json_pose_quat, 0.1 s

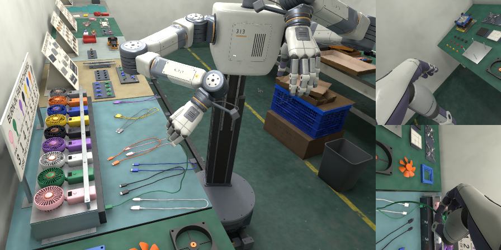R 562 -308 261, -23 -44 -87, 90 -45 -1, 0, tips 18 41 106, 19 54 108, 7 45 63, -10 43 56, -22 42 51. L 607 -15 498, 0 0 -100, -100 0 0, 96, tips 15 12 123, 21 -106 124, 4 -106 125, -13 -107 122, -28 -104 102. Base. Camera 1285 -321 791, -84 6 -54, 4 100 5
{"right": {"position": [0.562, -0.308, 0.261], "rotation": [0.132, 0.821, 0.510, -0.221], "gripper": 0.000, "thumb": [0.018, 0.041, 0.106], "index": [0.019, 0.054, 0.108], "middle": [0.007, 0.045, 0.063], "ring": [-0.010, 0.043, 0.056], "little": [-0.022, 0.042, 0.051]}, "left": {"position": [0.607, -0.015, 0.498], "rotation": [0.000, 0.707, -0.707, -0.001], "gripper": 0.096, "thumb": [0.015, 0.012, 0.123], "index": [0.021, -0.106, 0.124], "middle": [0.004, -0.106, 0.125], "ring": [-0.013, -0.107, 0.122], "little": [-0.028, -0.104, 0.102]}, "base": [0.000, 0.000, 0.000]}

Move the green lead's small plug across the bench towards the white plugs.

{"right": {"position": [0.581, -0.265, 0.236], "rotation": [0.133, 0.800, 0.551, -0.198], "thumb": [0.018, 0.047, 0.103], "index": [0.020, 0.047, 0.104], "ring": [-0.011, 0.043, 0.056], "little": [-0.021, 0.042, 0.052]}, "left": {"position": [0.607, -0.015, 0.497]}}
